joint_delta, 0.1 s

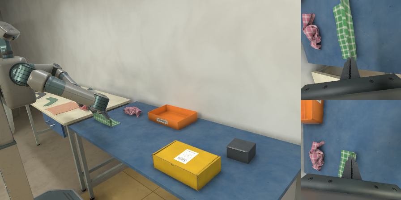R joints 54 33 -82 112 33 -84 -11, 595 -121 84, 42 0 -91, -91 0 -42, 2. L joints 79 29 -115 111 41 -68 10, 596 120 83, 42 0 -91, -91 0 -42, 2. Torso joints 822. Base. Camera -236 -1673 751, 61 73 -31, 74 -66 -11

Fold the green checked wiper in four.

R456508473541402496546498 L453503484541390456566499 B500500500
